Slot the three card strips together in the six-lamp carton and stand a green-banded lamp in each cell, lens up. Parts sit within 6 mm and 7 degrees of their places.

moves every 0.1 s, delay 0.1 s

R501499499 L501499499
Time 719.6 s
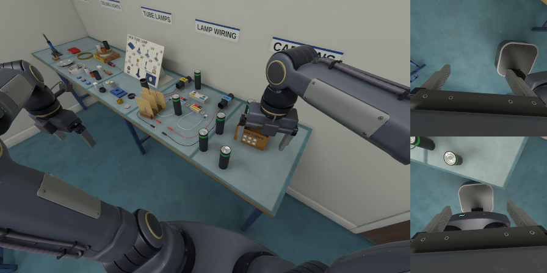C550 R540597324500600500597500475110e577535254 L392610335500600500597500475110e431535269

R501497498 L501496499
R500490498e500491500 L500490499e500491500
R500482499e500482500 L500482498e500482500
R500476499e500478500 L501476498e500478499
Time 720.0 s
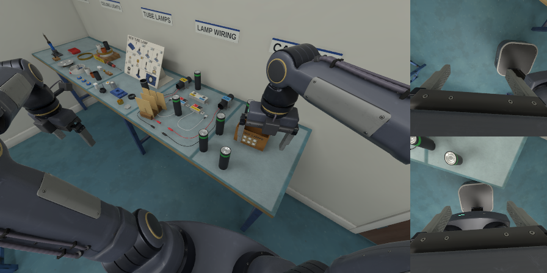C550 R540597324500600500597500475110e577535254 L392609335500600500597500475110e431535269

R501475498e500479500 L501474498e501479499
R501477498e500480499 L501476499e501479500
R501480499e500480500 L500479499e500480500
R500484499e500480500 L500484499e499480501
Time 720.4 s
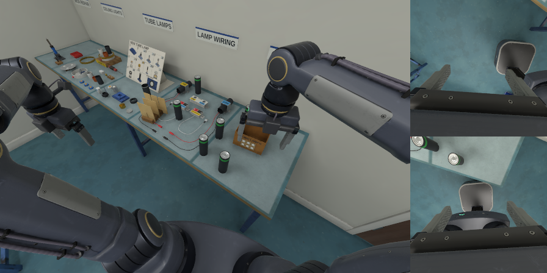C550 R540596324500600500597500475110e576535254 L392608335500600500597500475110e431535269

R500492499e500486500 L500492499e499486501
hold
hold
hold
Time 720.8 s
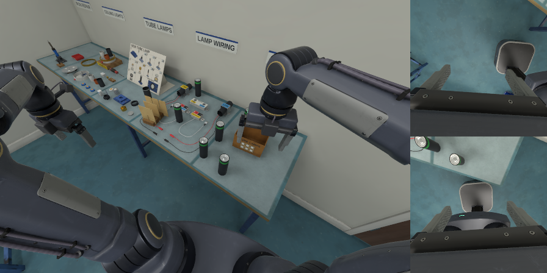C550 R540597324500600500597500475110e576535255 L392610335500600500597500475110e431535269

hold
hold
B503504497
B508510492
L500500500 B515518485
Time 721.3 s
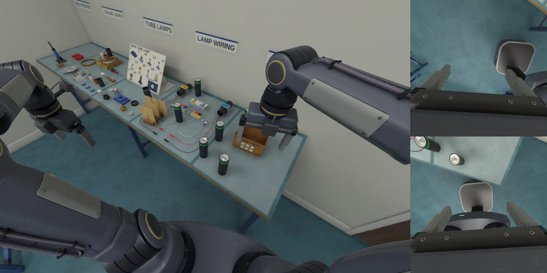C550 R540597324500600500597500475110e575535256 L392609336500600500597500475110e430535271

R499500501 B521526479
B527533473
B532538469
B537544465
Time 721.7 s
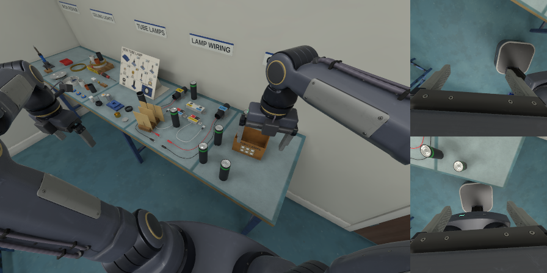C550 R540597324500600500597500475110e575535256 L392610336500600500597500475110e429535273

B540548461
B541549459
B543550458
B544552458
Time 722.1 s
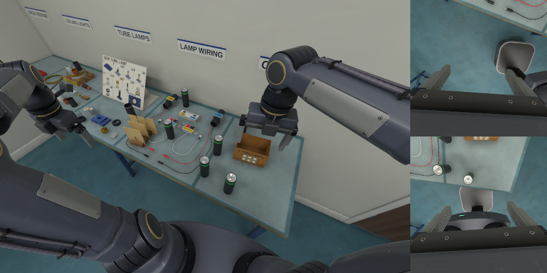C550 R540597324500600500597500475110e577535254 L392610335500600500597500475110e431535269

B543550459
B541548460
B539546462
B534541467
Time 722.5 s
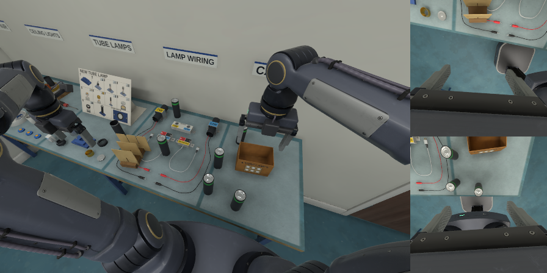C550 R540597324500600500597500475110e575535255 L392610335500600500597500475110e430535272

B530536471
B524529476
B518522482
B511514488
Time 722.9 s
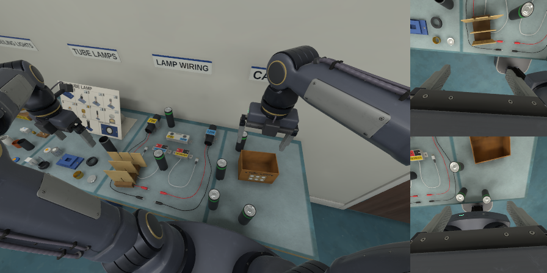C550 R541597323500600500597500475110e577535254 L392610335500600499597500475110e431535269

B505507494
hold
hold
hold
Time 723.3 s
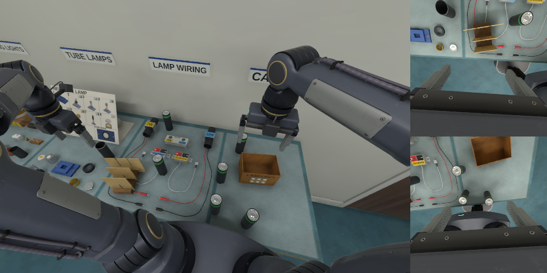C550 R540597323500600500597500475110e577535254 L392609335500600500597500475110e431535269

hold
hold
hold
hold
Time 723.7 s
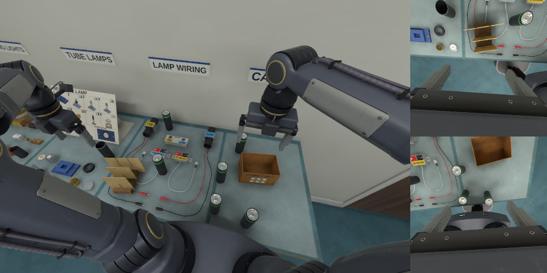C550 R540597324500600500597500475110e576535254 L392610335500600500597500475110e431535269

R493504500499502500493 L501503499500503500493
R483509502497505501500 L501508500500506500500
R469515506495510502500 L501515501500511500500
R459520508493513503500 L502520502500515500500
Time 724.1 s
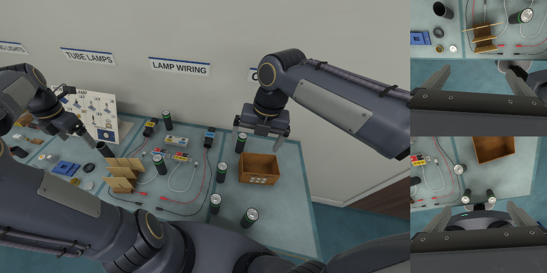C550 R535600325499600496595500470110e575535258 L392612336500600500595500469110e430536270

R453524509492515504493 L502523502500518500493
R451524509492515504500 L502524502501518500500
R452523509493515505493 L502524502501518500493
R452524509493515505500 L502524501500518500500
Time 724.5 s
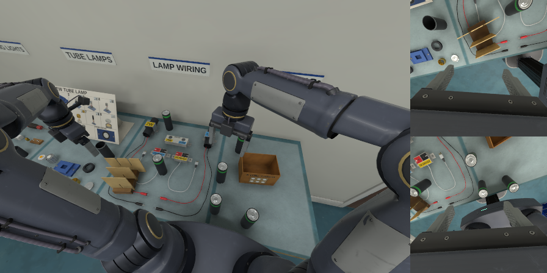C550 R511612330491598484585499447091e562540276 L393624337500600500581500442090e428537273

R453524509494515506493 L502523502500518500493
R451524510494515506500 L502523502500518500500
R451523510494515507493 L503523501501518501493
R451523510494515507500 L502524502501518501500
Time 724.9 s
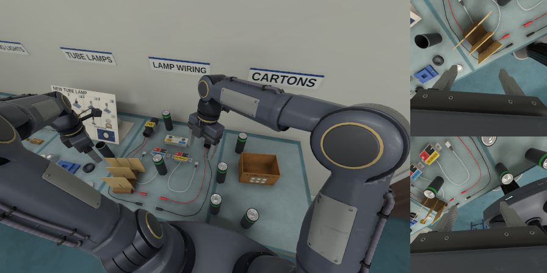C550 R490623334478595477571499429077e551547289 L394635338500600500563500422076e426538278

R451523510495516507493 L502524502500518500493
R450524511496516508500 L502524502500518500500
R452523512496515508493 L503523502500518500493
R451522512496515509500 L503524502500518500500
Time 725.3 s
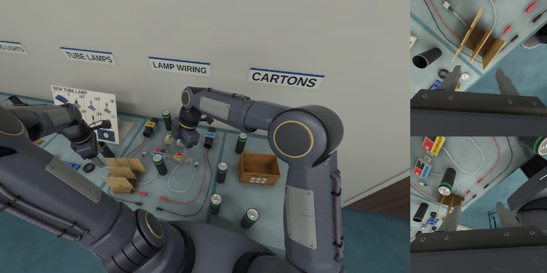C550 R468633339464590477553499415063e540556298 L394646340500600500539500408062e423541283

R450522512497515509493 L502524502501518500493
R451522512497515509500 L502523502501518500500
R450522512498516509493 L503523501500518500493
R451522513498516509500 L503521502500516500500
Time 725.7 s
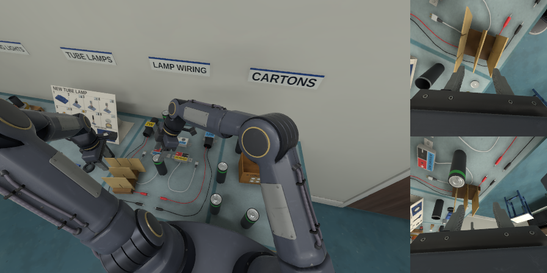C550 R449642344450584481535499406049e532564303 L395656341500600500516500401049e420543287

R451522514499515510493 L502516501500512500493
R451523514500515510500 L501510500500508500500
R453524514500515509493 L501504499500504500493
R456523513500514509500
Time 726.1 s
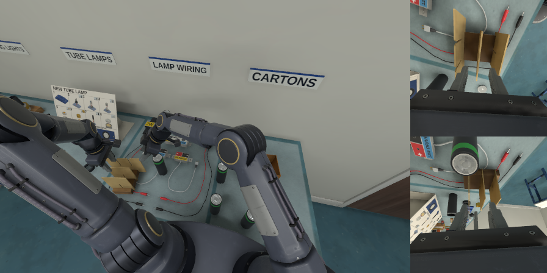C550 R425655351435576493510499400035e518581306 L395662342501600499499499400034e417547292

R467518510501511507493 L501499499501500501493
R479511506501507505500
R491503503501504502494 L501499499500500500495
L501499499
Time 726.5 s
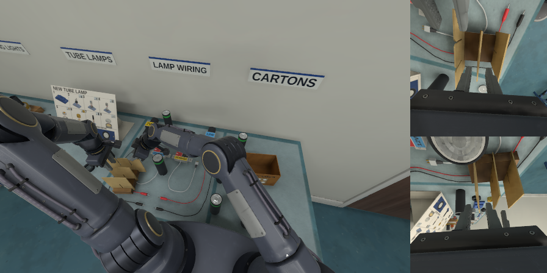C550 R414661354430571501498500400022e512589306 L396662342500600500499500400022e417547292

hold
hold
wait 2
R502498498 L501498498
hold
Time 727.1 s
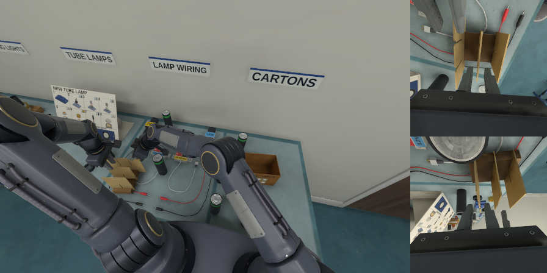C550 R414661354430571502498500400022e511589306 L396662342500600500499500400022e417547292

L501498498
hold
hold
R501503498 L501503499
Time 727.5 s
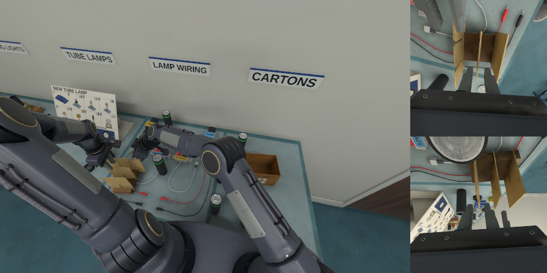C550 R415660354430571502498500400022e512588306 L396662342500600500499500400022e417547291

R500508498 L501508499
R500514498 L500514498
R501517499 L500517499
R501515499500499501500 L501515499
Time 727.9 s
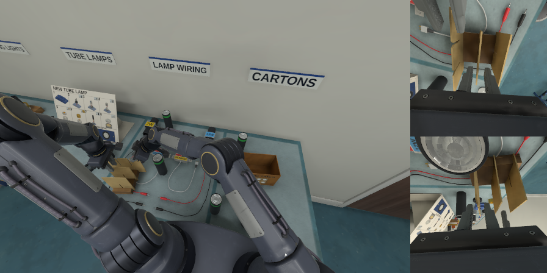C550 R415666354430571502498500400022e511592307 L396668342500600500499500400022e415549295

R501511499 L501511499
R501505499 L501505498
hold
L500499499
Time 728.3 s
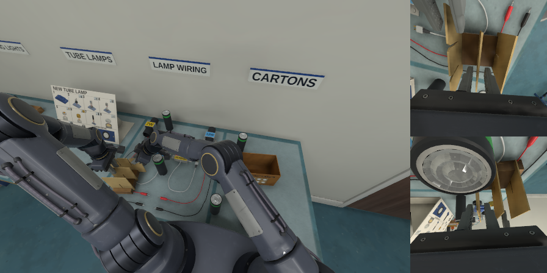C550 R414669354429570501498500400022e511594308 L396671342500600500499500400022e414551296

hold
L501499499
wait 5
L500500500
L500500500500501500500
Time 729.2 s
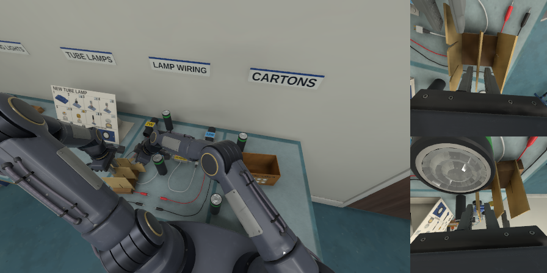C550 R414669354429571501499500400022e511594308 L395671342500600500499500400022e414551297

hold
hold
R501499498500500500493 L501499498501500500493
hold
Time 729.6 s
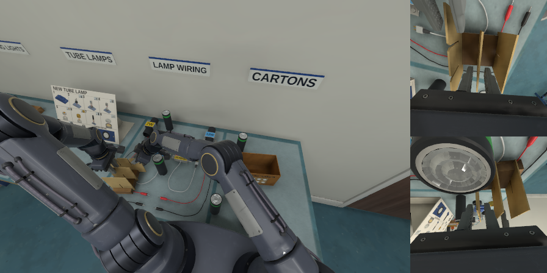C550 R414669354429571501499500400022e511594308 L395671342500600500498500400022e414551296

R501499499
hold
R501499499500500500494 L501498499500500500494
hold
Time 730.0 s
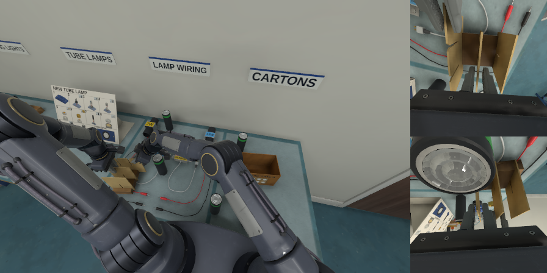C550 R415669354429571501499500400007e511594308 L396671342500600500498500400008e414551296

R501499498501500500497 L501499499500500500497
hold
R501498498500500500500 L500498499500500500497
R501491498 L500491499
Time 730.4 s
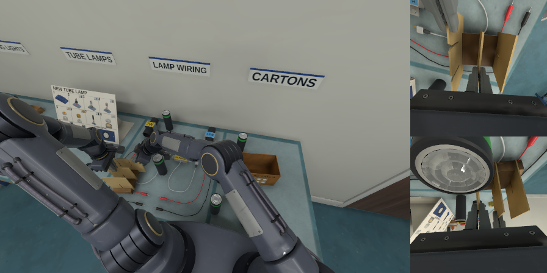C550 R415669354429571502498500400003e511594308 L395671342500600500498500400002e414551296

R501481498500500500497 L501482499
R501470498 L502471498500500500504
R501463498 L501462498
R501454499499500500504 L501453499
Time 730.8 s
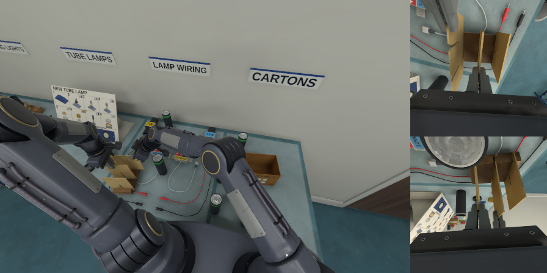C550 R415658354429571502498500400002e512586306 L396660342500600500498500400002e418546290

R502448499 L501449499
R510447498 L501447497500496500500
R520453498501501500500e520469494 L503451493500492500500
R534465497501502500500 L505464490500487500500
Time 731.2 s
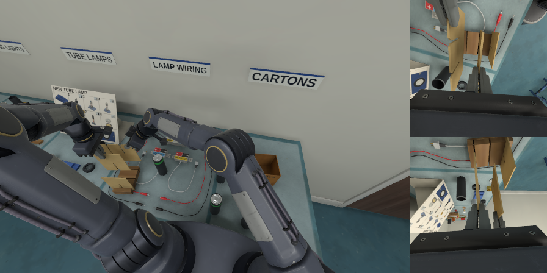C550 R419636354429571502497500400002e517574302 L396638341500600500504500400002e425539279

R546479497500503500500 L506480488500483500500
R552489497499503500500 L506492487500481500500
R554496496499503500500 L506497487500482500500
R553500496500503500500 L505499486500482500500
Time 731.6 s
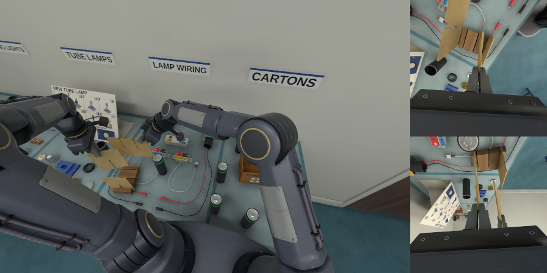C550 R440630353429571505493500400002e535560300 L398632336500600500529500404002e428537273

R555500496500503500500 L505499486500481500500
R555499496500503500500 L506499486500481500500
R553499496500503500500 L506498486500482500500
R554500496500503500500 L505498486500482500500
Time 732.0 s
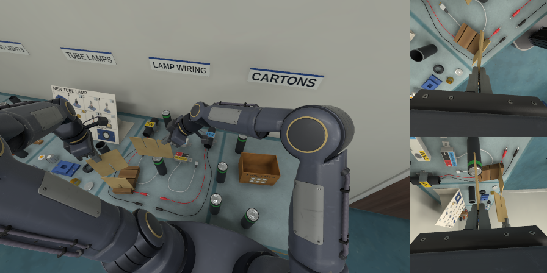C550 R461631352429570509488500401002e549555298 L400632331500600500553500415002e430536270

R553500497500503500500 L505499487500482500500
R553499497500503499500 L506499487500482500500
R554499496500504499500 L506499487500482500500
R553499496500504500500 L506498486500482500500
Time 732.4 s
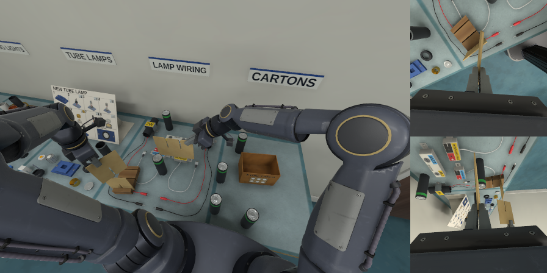C550 R487631351430571513482500402002e569549290 L402632325500600500576500435002e434534264

R554500497500503500500 L506498486500482500500
R555500497500503500500 L506499487500482500500
R555499496500503500500e529498481 L505499488500483500500
R554499496499503500500 L504499490500487500500
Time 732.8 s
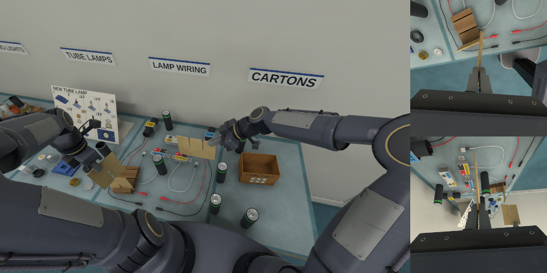C550 R507631350431570516478500403002e579548284 L404632320500600500589500455002e436534261

R554500497499504500500 L503499493500492500500
R553500497500504500500 L502499496500496500500
R554499496500503500500
R553499496500503500500
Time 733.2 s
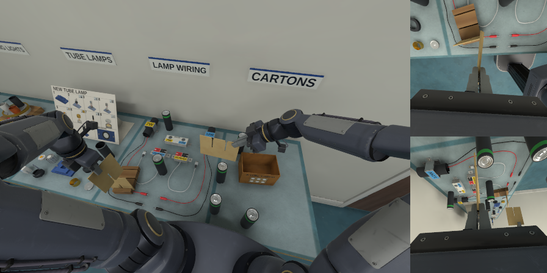C550 R531631349432570520472500404002e589547275 L405632318500600500594500465002e438533259

R553500497500503499500
R553500497500503499500
R554500497500504500500
R554499497500504500500
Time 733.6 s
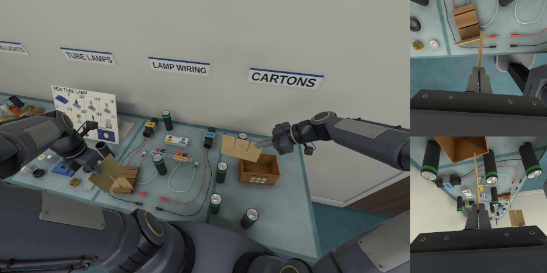C550 R557631348433571524467500406002e596547268 L405632318500600500594500465002e438533259

R553501496500503500500
R549509496500503500500
R540518497500503500500
R524521498
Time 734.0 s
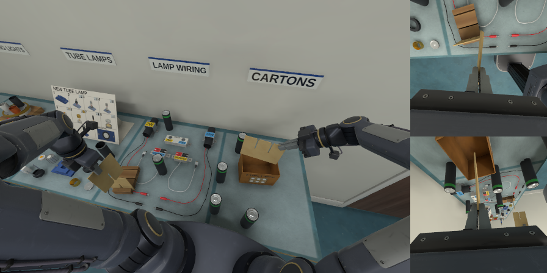C550 R578635347434570527463500407002e601551268 L405632318500600500594500465002e438533259

R509519499
R500511499
hold
hold
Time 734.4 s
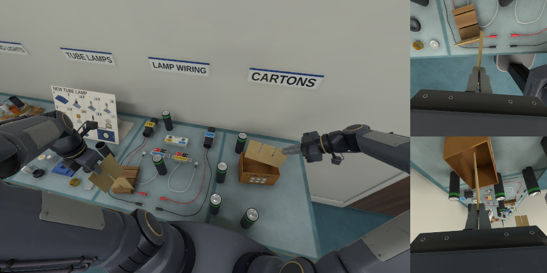C550 R580640347434571527462500407002e603553269 L405632318500600500594500465002e438533259

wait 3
R499499500 L499500499
hold
R499500499 L499500499
R499500499
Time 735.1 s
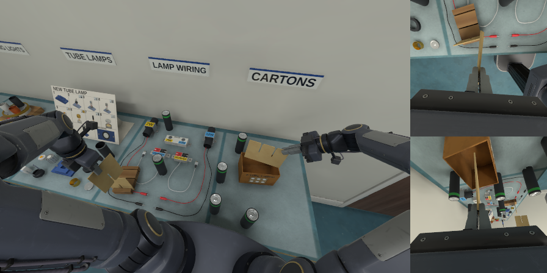C550 R580640347435571527462500407002e603553269 L405632318500600500594500465002e438533259

hold
hold
R500505499
R499511499
R500515500500499500500
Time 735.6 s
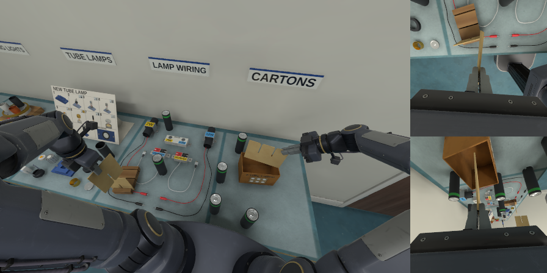C550 R580642347434571527462500407002e604554271 L405632318500600500594500465002e438533259

R500517501500497500500
R501519503500492500500
R501521505501487500500e511524521
R502523507501485500500
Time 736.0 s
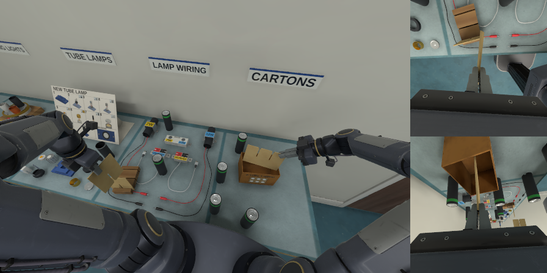C550 R580649348433571523468500405002e606558275 L405632318500600500594500465002e438533259

R502524506500485500500
R501527504500488500500
R500529502500494500500
R500525500500498500500
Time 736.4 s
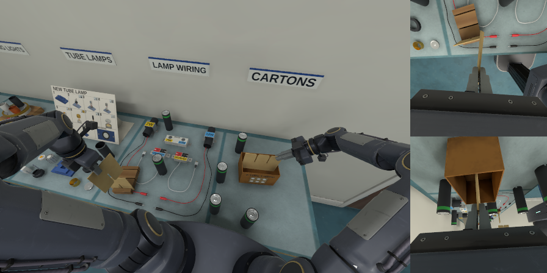C550 R581662351429570507490500401002e610573287 L405632318500600500594500465002e438533259

R500519499
R500514499
R500510499
hold
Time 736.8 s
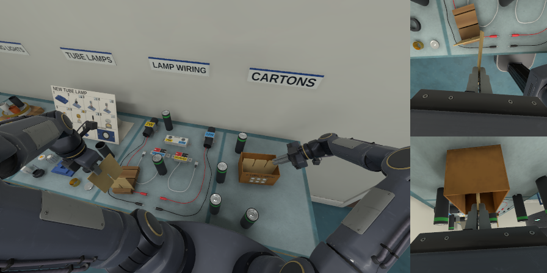C550 R580670351429570507491500400002e611577289 L405632318500600500594500465002e438533259

R500501499
hold
hold
L508499501
L518499502
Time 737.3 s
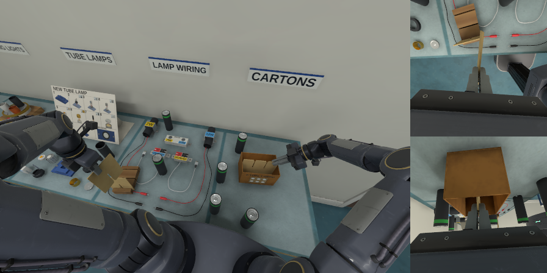C550 R581670351429570507490500400002e611577290 L405632318500600500594500465002e438533259

L532499504
L544500507e504500494
L551500509e502500496
L552500510
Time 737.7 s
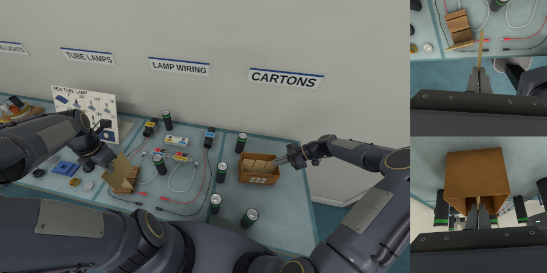C550 R581670351429570507490500400002e611577290 L418632321499600500594501465002e439533256

L552500510
L553500509
L553500509
L553500510
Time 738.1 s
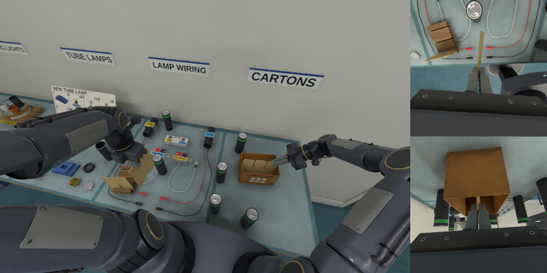C550 R581670351429570507490500400002e611577290 L443632326499600500594501465002e435534259

L553500510
L553500510
L552500510
L552500509
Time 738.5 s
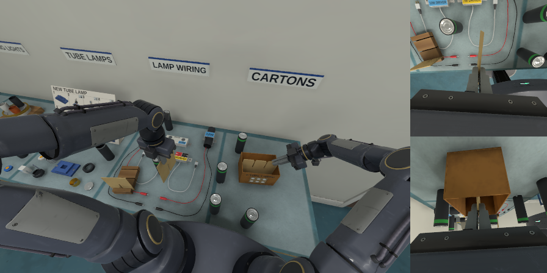C550 R581670351429570507490500400002e611577290 L466632331499600500594501465002e428537276

L552500509
L553500510
L551500510
L551499509500500499500e520517550
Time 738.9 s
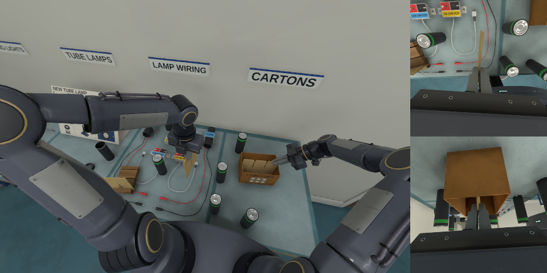C550 R581670351429570507490500400002e611577289 L486632335499600500594501465002e428542294

L551499509e527518546
L552500509e534517540
L551500509e538516533
L552500509e541517530
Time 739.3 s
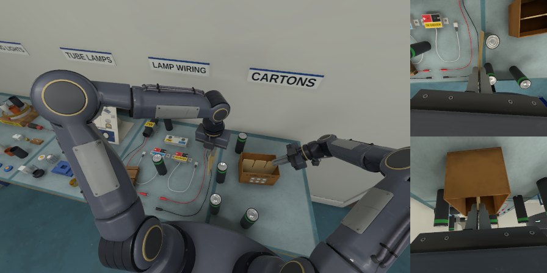C550 R580670351429570507490500400002e611577289 L512632339499600500594501465002e444551317

L551500510
L551500510
L552500509
L552500509
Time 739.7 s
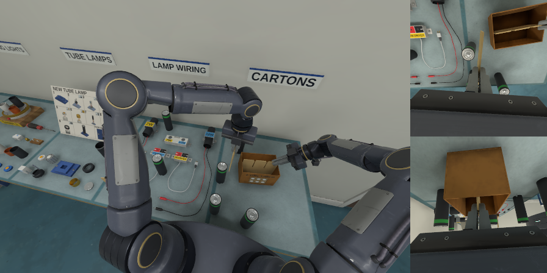C550 R580670351429570507490500400002e611577289 L534633344499600500594501465002e463558326

L551500509
L546502509e544523506
L529508506
R499500499500500499500 L513512503
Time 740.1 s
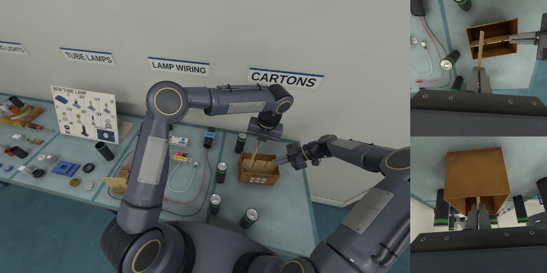C550 R580670351429570507490500400002e610577289 L555634348499600500594501465002e481567329

L503508500
hold
R500500499
hold
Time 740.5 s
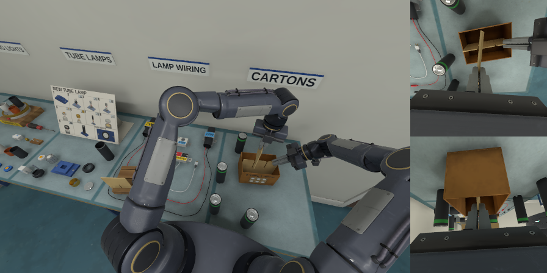C550 R580670351429570507491500400002e610577289 L558637349500600500594500465002e482567329

hold
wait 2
L498499500
hold
hold
